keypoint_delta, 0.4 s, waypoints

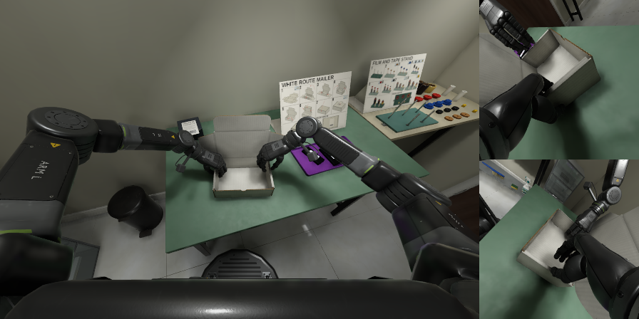R 119 541 378, -4 100 -1, -99 -4 -12, 18, tips 15 30 125, 21 63 125, 4 63 125, -13 64 121, -27 66 109. L -106 619 395, 3 100 0, -100 3 8, 7, tips 14 -38 122, 19 -61 125, 4 -60 124, -12 -58 121, -28 -60 109. Base. Head 0 52. Camera 644, 0 79 62, 100 0 0

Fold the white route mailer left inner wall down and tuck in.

R477495487483500498509500514t500508500i500492500m500494500r500494500l500493500 L498503499508500498495500499t505481492i501521491m500506498r500504499l499500500 B500501500 E501500
